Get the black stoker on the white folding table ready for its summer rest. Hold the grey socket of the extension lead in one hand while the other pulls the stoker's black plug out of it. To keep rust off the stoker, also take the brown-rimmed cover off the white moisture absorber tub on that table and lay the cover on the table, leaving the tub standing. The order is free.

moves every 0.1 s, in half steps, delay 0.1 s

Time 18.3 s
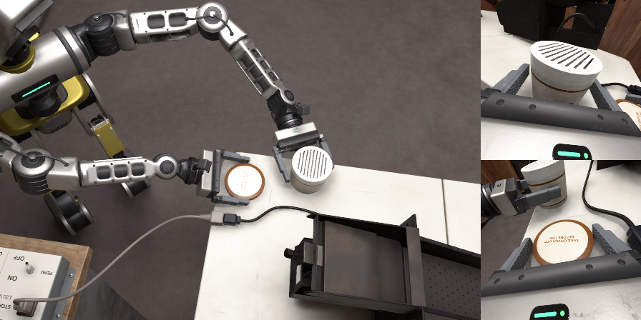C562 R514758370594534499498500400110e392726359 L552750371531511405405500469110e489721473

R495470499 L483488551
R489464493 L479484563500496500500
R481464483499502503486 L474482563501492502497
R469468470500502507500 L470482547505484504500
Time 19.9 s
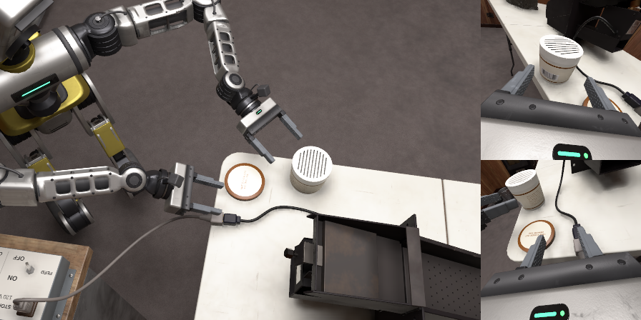C562 R497747352590543495494500400059e376709341 L538744385567526430428498430093e484725491

R475512473 L452492456518464536500
R486508483501502502500 L447490447519470542491
R494506494 L443488441521474548500
L441488437520476551490
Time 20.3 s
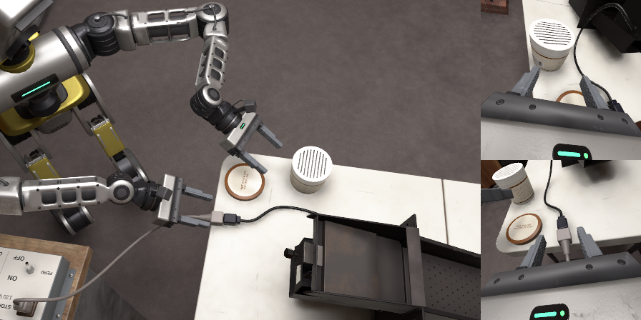C562 R490749344588546493492500400059e371708337 L527741375574553459454495411075e489722469

L437490435518476552500
L434494434518476552489
L432498433518476552500
L435502436516476548494
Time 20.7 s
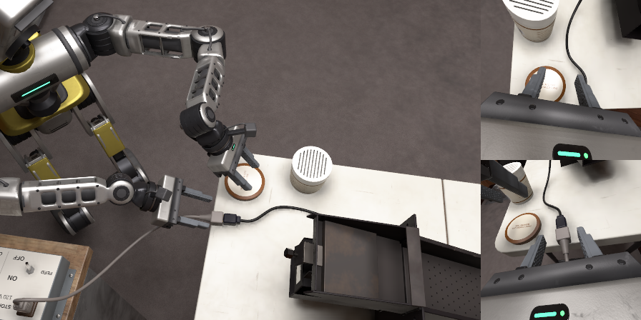C562 R489750344588547493492500400059e371708337 L514739361553583480473494404054e486715441

L446506446514480540500
L459510461512484532500
L475510477506490522500
L490506490503494512500
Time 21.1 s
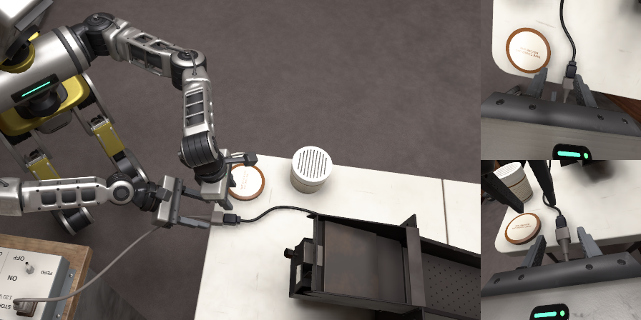C562 R489750344588547493492500400059e371708337 L501741350526597496489499401048e475711419

L499504498
hold
hold
L502500499
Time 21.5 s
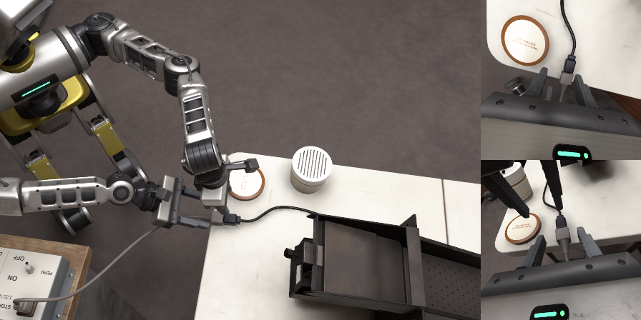C562 R489750344588546493492500400059e371708337 L500742349520598498492500400048e472710416

hold
R500502500
R503506498
R511514498499498503500
R518524499
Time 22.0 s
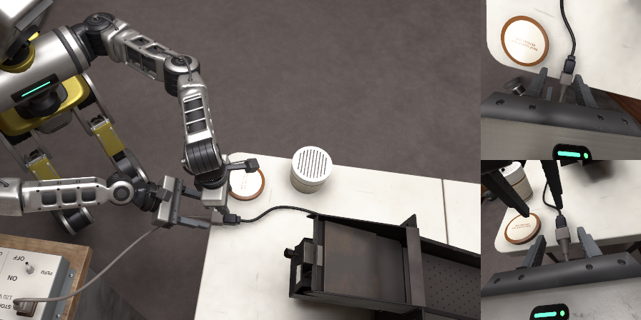C562 R490750344588546493492500400059e372709337 L500742348521598498492500400048e472710416

R522528499
R520530498
R515522498
R511514498
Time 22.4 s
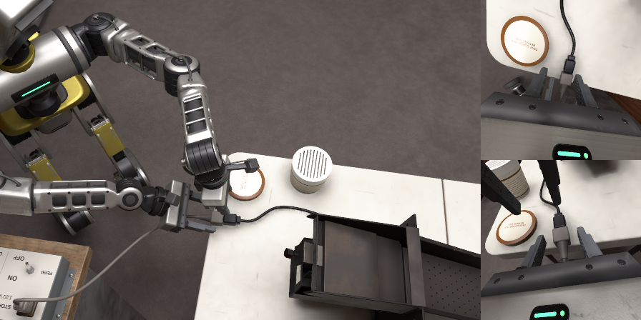C562 R494756343588548494493500400059e376712340 L500742348521598498492500400048e472710416

R506508499
hold
hold
R500500500500500500460
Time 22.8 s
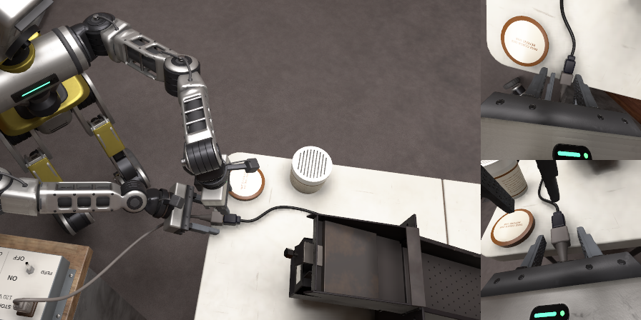C562 R495758343588548493493500400059e377714341 L500742348521598498492500400048e472710416

R500500500500500500460
R500500500500500500460
R500500500500500500490
R500500500500500500490
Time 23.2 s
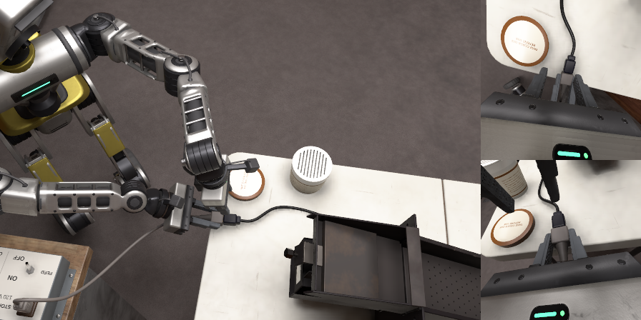C562 R495758343588548493493500400029e377714341 L500742348521598498492500400048e472710416

R500500500500500500490
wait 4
R501496502 L498500501
R499494503 L496500500
R493490508 L489502502
R486488512 L484504500
R482488517 L482504501
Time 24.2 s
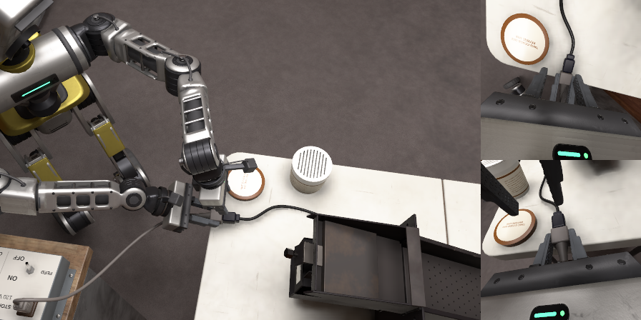C562 R494757344588548493493500400029e377713341 L498742349521598498492500400048e473711417

R481492523e484492488 L482504501
R483496519e488494491 L487504501
R487498514 L493502500
hold
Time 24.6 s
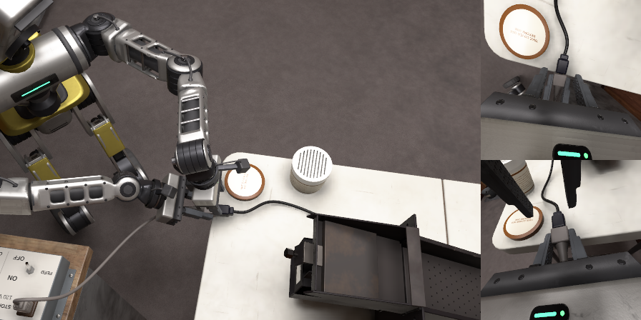C562 R491755348588548493493499400029e374712338 L495743349521598498492500400048e474711417

L498500501
hold
hold
L502510499500498500500
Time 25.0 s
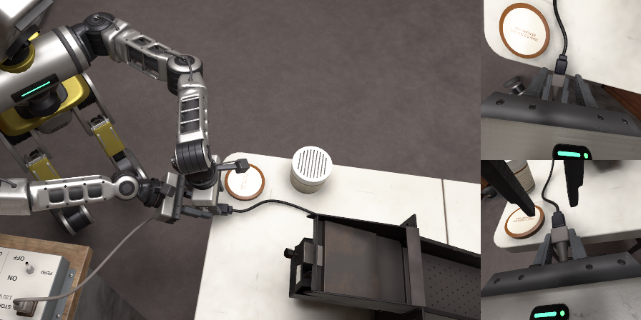C562 R490755349588548493493500400029e373712338 L495743349521598498492500400048e474712417

L503522498
L508540498
L511550498
L511550498500498500500
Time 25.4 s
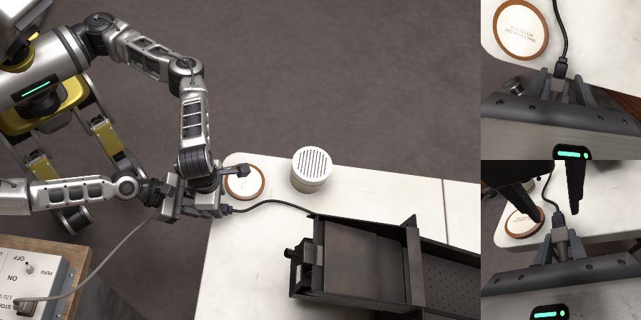C562 R490755349588548493493500400029e373712338 L496749348521598498493500400048e474714418

L508540498
L506526499
L504514500
hold
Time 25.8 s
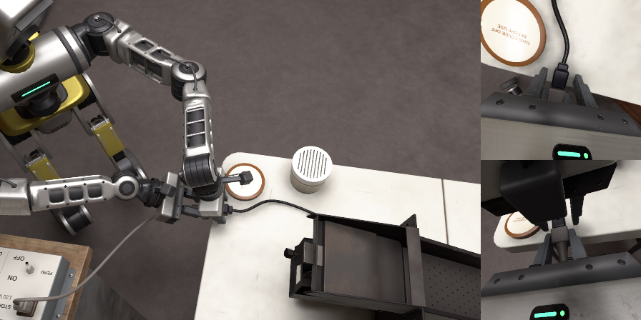C562 R490755349588548493493500400029e373712338 L498756348521598499494500400048e475718418

hold
L498500501500500500460
L498500501500500500460
L500500500500500500460
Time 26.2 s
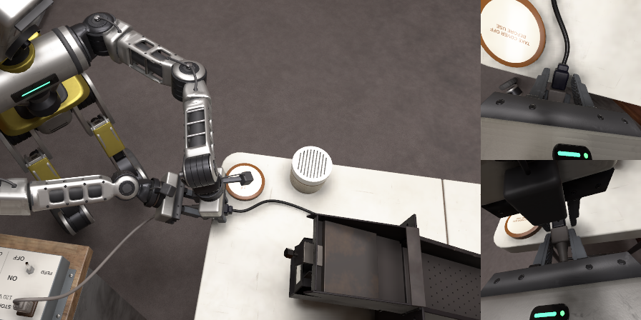C562 R490755349588548493493500400029e373712338 L498757348521598499494500400026e476719418

hold
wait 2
L504500500
L506500499
L515500498
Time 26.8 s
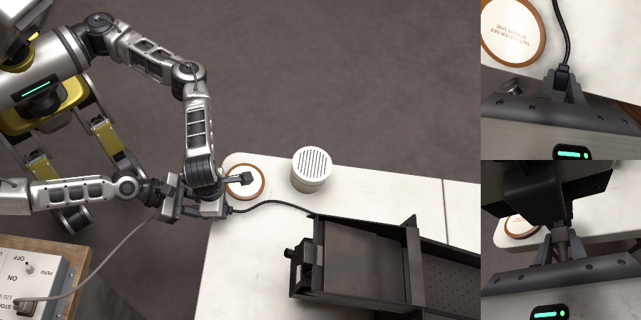C562 R490755349588548493492500400029e374712338 L498757348521598499493500400024e475719418

L524500498
L534500499
R496498498 L529500497
L529498497
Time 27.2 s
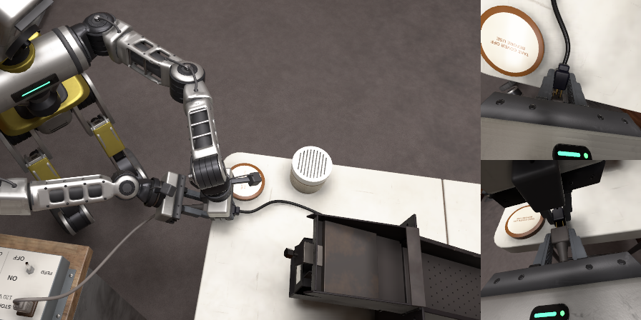C562 R490755349588548493493500400029e373712338 L502757348520598499494500400024e475718417

L530498499
L523498500
L515498498
hold
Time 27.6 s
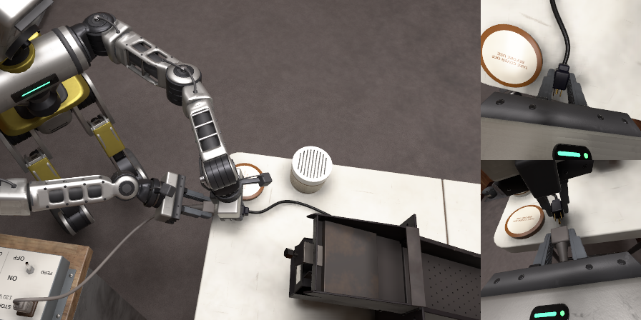C562 R490755349588548494493500400029e373712338 L508757347520598499494500400024e473717415

hold
L500500500
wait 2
R499500494500502500500 L500502500
R499498482500504500500 L502504499
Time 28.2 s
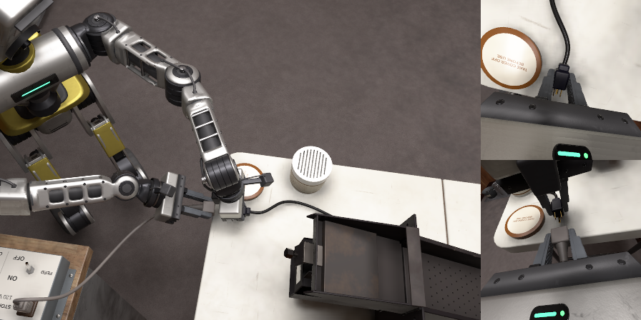C562 R490755349588548493493500400029e373712338 L509757347521598498494500400024e472717414

R502498467500508500500 L503508498
R505498453500510500500 L502510496
R513498446500510500500 L502508496
R523498443498508501500e522498518 L502506496
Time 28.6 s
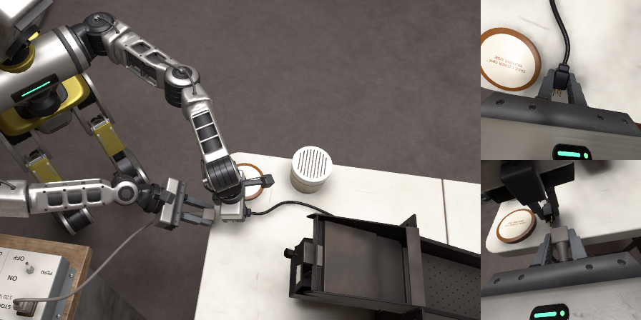C562 R491755342587548489488500401029e373712338 L509758347521598499494500400024e472718414

R532500443498508501500e531504526 L503504498
R537500444500508500500e536518530
R535502448500508500500
R530502453500506500500
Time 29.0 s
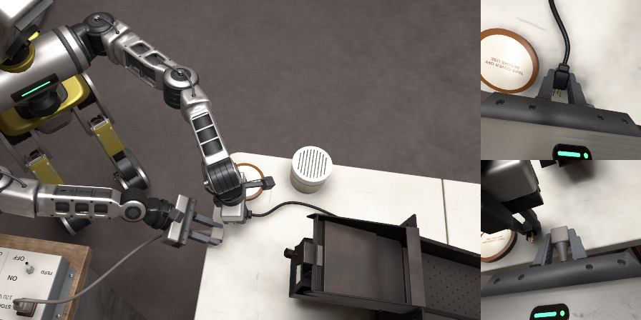C562 R497755330586548484482499402029e379714342 L510759346521598498494500400024e471718413

R521508467500504500500
R511514480
R506510490
R501508497
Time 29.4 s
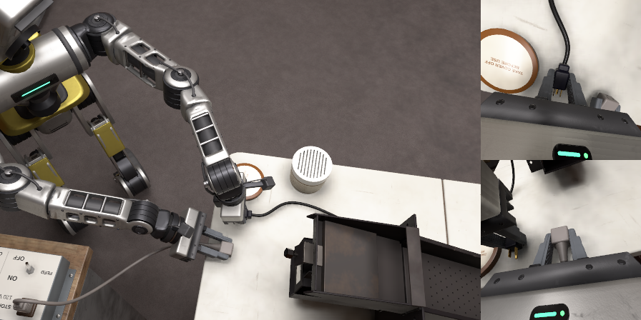C562 R502757323586548481479500402029e384722347 L510759346521598499494500400024e471718413

R500502500500502500500
hold
hold
hold
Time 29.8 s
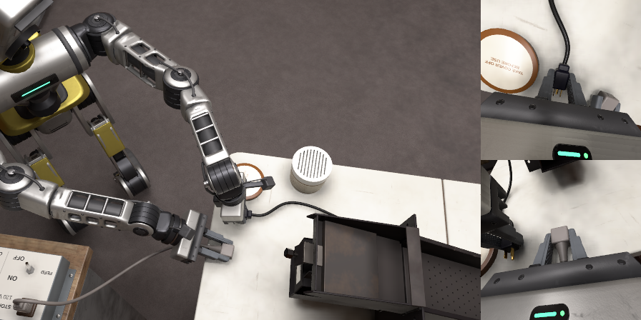C562 R502757322586548481478500402029e385723348 L510759346521598498494500400024e471718413

R501500502500500500525 L500500500500500500522
hold
R498502501
hold
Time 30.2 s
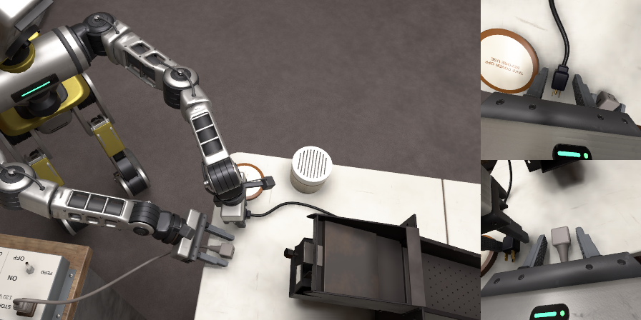C562 R502757323586548480478500402054e385723348 L510759346521598498494500400046e471718413

hold
hold
R496492500 L498492501
R489482502 L497480502
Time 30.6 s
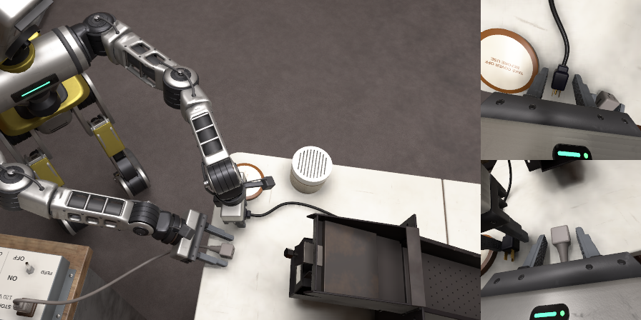C562 R502758323586548481478500402054e384723348 L510759346521598499494500400046e471718413

R476466507 L493462504
R463454512500498500518 L490446506500500500518
R447440516 L479430516
R437434522500500500527 L469420530500500500528
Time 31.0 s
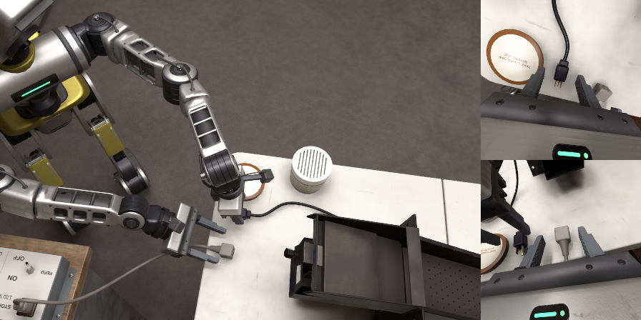C562 R496750324586548481478500402072e379714343 L508750348521598499494500400064e471714413

R434432526 L463418540
R438436524e440434484 L464424541500500500505e521462541
R456454516e456454491 L472442532e511460531
R474474510 L482464522e504468519
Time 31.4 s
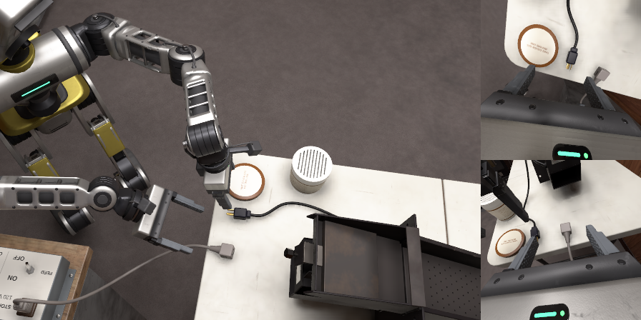C562 R484737328586547480478499402089e365698337 L501735354521598498494499400090e475707421

R490492506 L492486509e501484506
R498496501 L497496502e500496500
Le499498498
hold
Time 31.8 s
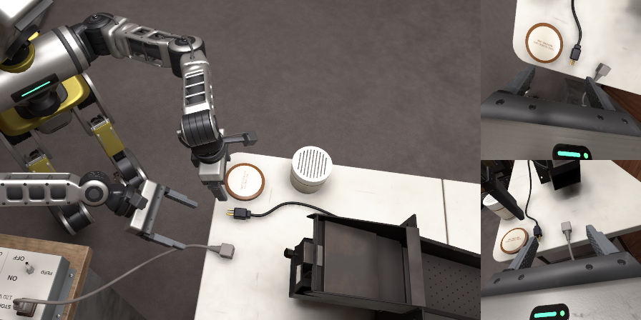C562 R480733330586548481478500402089e362694336 L499730357521598498494500400090e476703424

hold
hold
hold
hold
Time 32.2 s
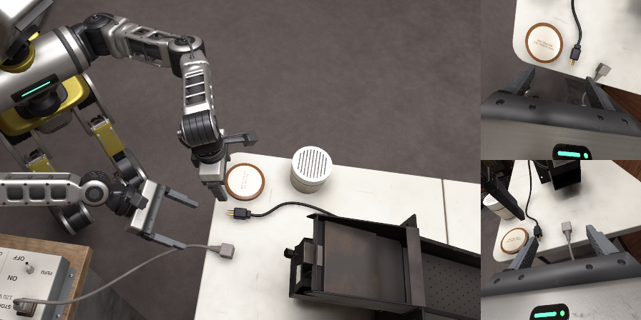C562 R480733330586548481478500402089e362694337 L499730357521598498494500400090e476703424

hold
hold
hold
hold
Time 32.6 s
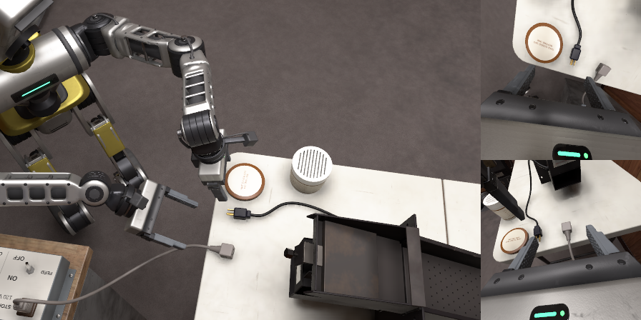C562 R480734330586548481478500402089e362694337 L499730357521598498494500400090e476703424

done
